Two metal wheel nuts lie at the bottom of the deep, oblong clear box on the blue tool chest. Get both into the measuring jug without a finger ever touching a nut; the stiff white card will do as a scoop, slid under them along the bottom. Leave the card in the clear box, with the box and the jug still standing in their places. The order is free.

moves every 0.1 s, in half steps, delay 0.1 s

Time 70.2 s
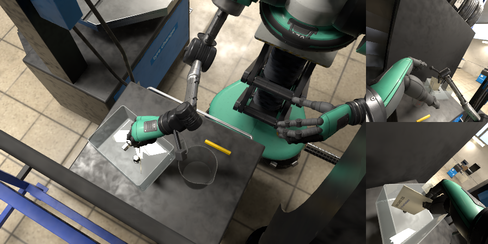C566 R460725333472596497404472495000t514544624i520553625m504554625r489544620l473551609e509724412 L562677336416538538551536578096t515512623i521394624m504394625r487393622l472396602e670728362

R519458511497468500500
R514466517495454509500
R506484521493446515500t503527487i499480490r500499499
R496502523490442518500t504531484i499478489m501488494
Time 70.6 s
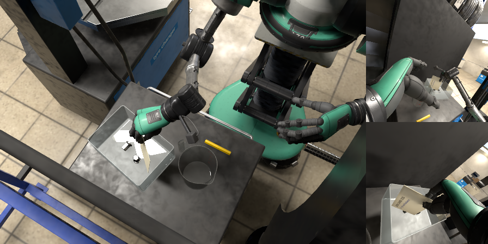C566 R464718335469594485412466467000t514544624i520553625m504554625r489544620l473551609e505727423 L562677336416538538551537578096t515512623i521394624m504394625r487393622l472396602e670728362

R493512523487442518500t504535481i498477488m501487493r500498499
R492518525486442520500t504537479m501486492r500499500
R492518525486444520500e473494627
R493514520488456516500i497477487r500501501e475482603
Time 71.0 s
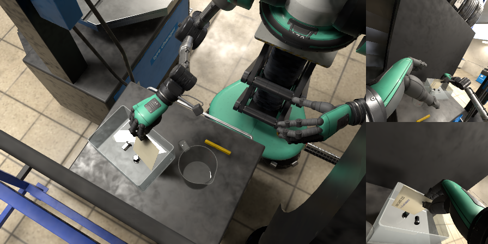C566 R463720339466588467434453442000t514544624i522553625m501554625r489543619l473551609e502730441 L562677336416538538551536578096t515512623i521394624m504394625r487393622l472396602e670728362

R495510515491468511500
hold
R499502502499494502500t505533482i498478488m504488494
Rt503526488i498482491m504490495r500501500
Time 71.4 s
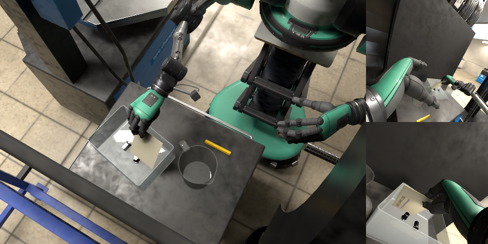C566 R462722341467584456450445433000t514544624i521553625m501554625r489543620l473551609e498727457 L562677336416538538551537578096t515512623i521394624m504394625r487393622l472396602e670728362

Rt503525488
R498502499500502497500
R494502492497510492500i498483492
R489502488493518486500
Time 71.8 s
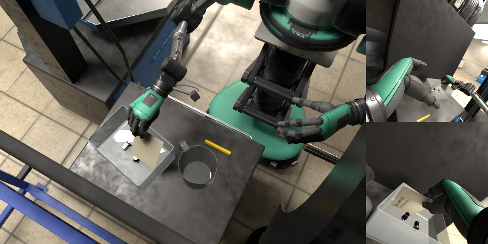C566 R462722340468584456447446435000t514543624i521553625m504554625r489544619l473551609e498728456 L562677336416538538551537578096t515512623i521394624m504394625r487393622l472396602e670728362

R491506489494514489500
R495510496498506496500i501480490
R500508500503500497500
R500504500507500495500
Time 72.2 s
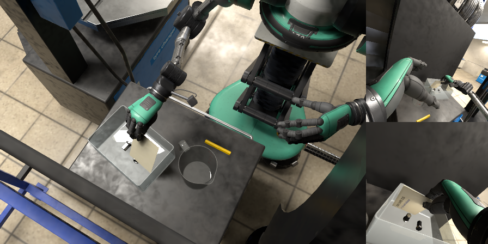C566 R460723339470585456440448439000t514544624i519553625m504554625r489544619l473551609e501730453 L562677336416538538551536578096t515512623i521394624m504394625r487393622l472396602e670728362

R497500497512500489500
R497498497519498484500t504525488i500481491
R497498497519498484500
R497498497515498486500
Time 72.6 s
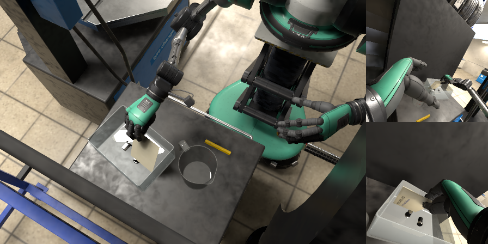C566 R460724339478591465437459434000t514543624i520553625m504554625r489544619l473551609e498728449 L562677336416538538551537578096t515512623i521394624m504394625r487393622l472396602e670728362

R498498499509498492500
R500500500504500495500
R500500500501500498500
R500500500
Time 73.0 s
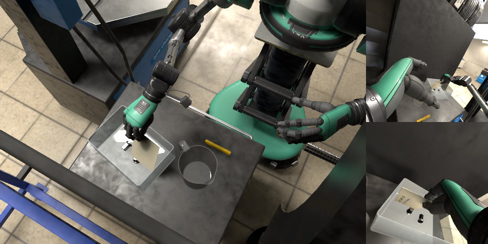C566 R460724338483594470435466432000t514543624i520552625m504554625r489544619l473551609e496726446 L562677336416538538551536578096t515512623i521394624m504394625r487393622l472396602e670728362

R500500500499500502500
R502502501489502509500
R503502503480502517500
R503504505477502520500t505528487m500489494
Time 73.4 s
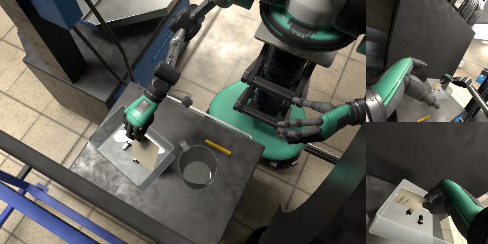C566 R460724338478591465437460434000t514543624i520552625m504554625r489544619l473551609e496727447 L562677336416538538551536578096t515512623i521394624m504394625r487393622l472396602e670728362

R503502505479502519500t506532483i499479489m500488493r500499499
R502500501485502514500t506534482i499478488m501487493
R500500497491500508500t507536480
R500500497496500505500t505529485i498482491m502489494r500501501
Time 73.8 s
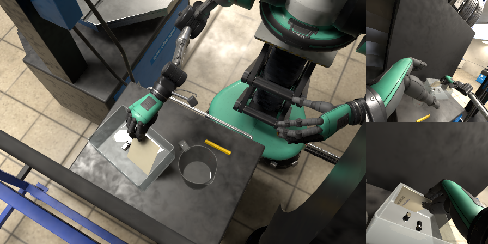C566 R460724339468583455441445441000t515543624i522552625m504554625r489543618l473551609e502730453 L562677336416538538551537578096t515512623i521394624m504394625r487393622l472396602e670728362

R498500499t504526488i498484492r500502501
hold
Ri500482491
Ri502479490m500490495
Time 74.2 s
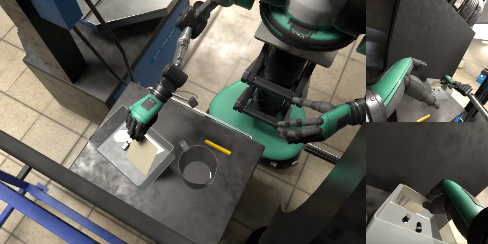C566 R460724338467582454442444441000t514543624i517553625m505553625r489544619l473551609e502731454 L562677336416538538551537578096t515512623i521394624m504394625r487393622l472396602e670728362

R502494501507502492500
R502490501513504488500i500482491
R500490500516504487500t505528486
R497494497513502490500t504526488i499483492
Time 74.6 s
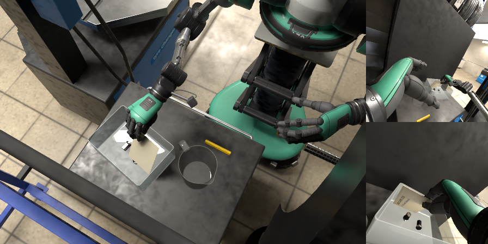C566 R460723338471586459438450439000t515543624i520552625m505554625r489544619l473551609e501730451 L562677336416538538551537578096t515512623i521394624m504394625r487393622l472396602e670728362

R497500497i500482491
R498504499503500497500i499483492
R502508501
R500506500501500498500
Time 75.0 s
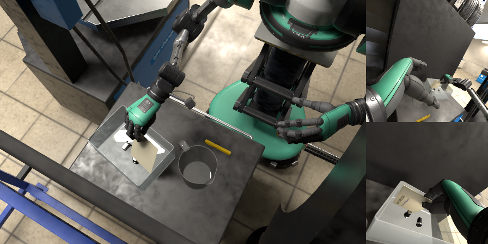C566 R460723338474589464436456437000t515543624i522552625m505554625r489545619l473551609e499729448 L562677336416538538551536578096t515512623i521394624m504394625r487393622l472396602e670728362

R500502500507498495500i497485493r500501501
R497498497513498488500
R495498496518498482500
R497498495520498480500i496487494m500489494
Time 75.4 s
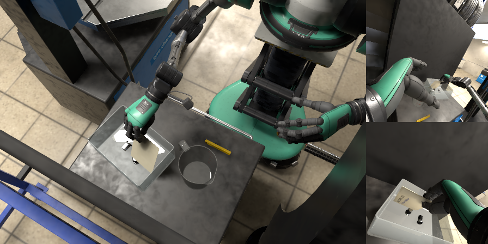C566 R460724338481594471434466433000t516543625i524552625m505554625r489546620l473551609e497727444 L562677336416538538551537578096t515512623i521394624m504394625r487393622l472396602e670728362

R498500496518498482500
R498500496516498485500
R497502497i497484493m500490495
R497502497t504527487r500499499
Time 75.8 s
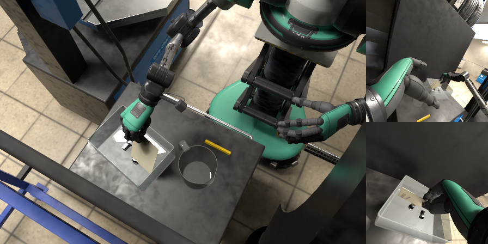C566 R460724338491598480432480430000t516543625i522553625m504553625r489546620l473551609e494724439 L562677336416538538551537578096t515512623i521394624m504394625r487393622l472396602e670728362

R494504495t505529486i497483492
R492504493t505533483i497481491m501489495r500498499
Rt505537479i496479489m502488494r500499500
Rt506538478i497477488r500499499
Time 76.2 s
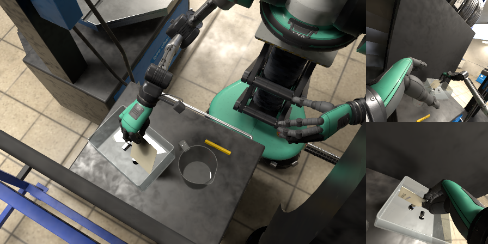C566 R459724337491598480432480430000t515543624i521553625m503553625r489544619l473551609e494723437 L562677336416538538551537578096t515512623i521394624m504394625r487393622l472396602e670728362

R496506499i498476487r500499499
Ri497477487m500487493
R497506500499502502500
R500506503491502508500
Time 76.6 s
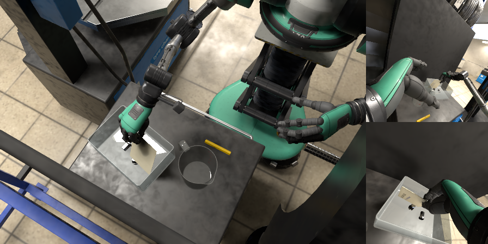C566 R459724336491597480432479430000t515543625i522552625m501552625r489543618l473551609e494723437 L562677336416538538551537578096t515512623i521394624m504394625r487393622l472396602e670728362

R503504505484500515500i497478488m504490495e507514541
R505500507480500517500
R503496505481500516500m503489494r500501501
R502492504484502515500i497477488m501487493
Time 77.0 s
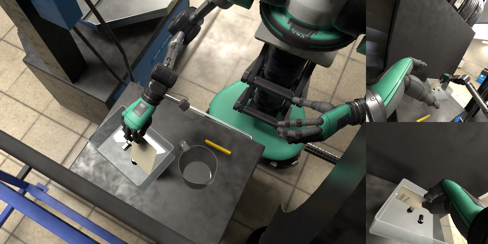C566 R459724337482593470434465433000t516543624i522552625m504553625r489543618l473551609e495726443 L562677336416538538551536578096t515512623i521394624m504394625r487393622l472396602e670728362

R503490505487504515500t504532483i497481490m501489493r500501501
Rt503526488i498483492m502491495r500501501
hold
hold
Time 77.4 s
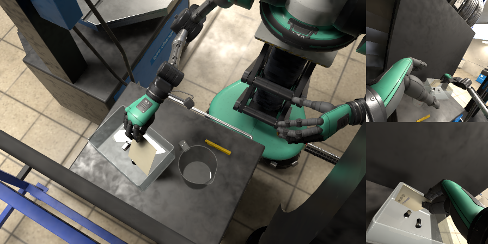C566 R459722338474589463436455437000t516543624i521553625m504553625r489545620l473551609e498728447 L562677336416538538551537578096t515512623i521394624m504394625r487393622l472396602e670728362

R497500497504494498500i499481491r500499499
R494502498507488498500
R496504499507490498500
R500508500t503527487i497484492r500501501
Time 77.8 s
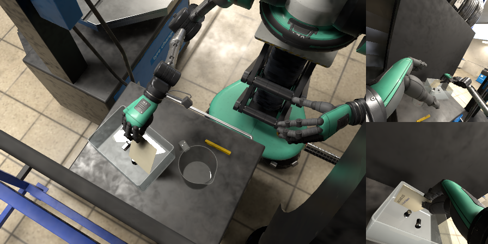C566 R459723337476591465439458433000t516543625i523552625m504553625r489544619l473551609e496727447 L562677336416538538551537578096t515512623i521394624m504394625r487393622l472396602e670728362

R500508500
R500506500
R500504500504500498500i495487494
R498502499509500492500
